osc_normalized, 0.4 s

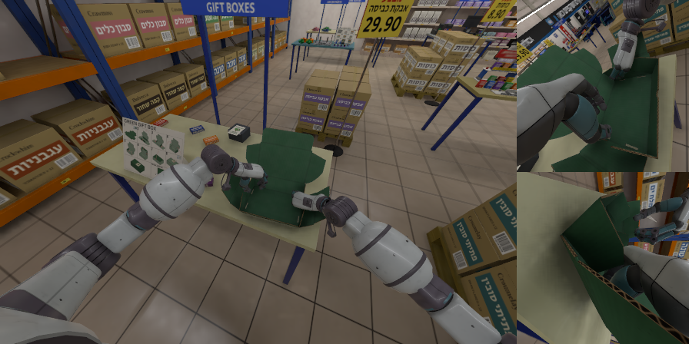R 690 -128 823, 75 -10 -66, 14 99 0, 0, tips 21 46 153, 30 63 155, 5 63 154. L 653 98 906, 14 -3 -99, -49 87 -10, 36, tips 21 -30 153, 30 -86 155, 6 -86 155. Base. Head 8 45. Camera 164 12 1498, 70 10 -71, 14 -99 0

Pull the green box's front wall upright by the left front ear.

[0.000, 0.000, 0.000, 0.000, 0.000, 0.000, 0.99, 0.000, 0.000, 0.000, 0.000, 0.000, 0.000, 0.000, 0.000, 0.000, -0.116, 0.129, -0.003, 0.088, -0.293, -0.289, 0.40, 0.000, 0.000, 0.000, 0.000, 0.000, 0.000, 0.000, 0.000, 0.000, 0.000, 0.000, 0.000, 0.000, 0.000]
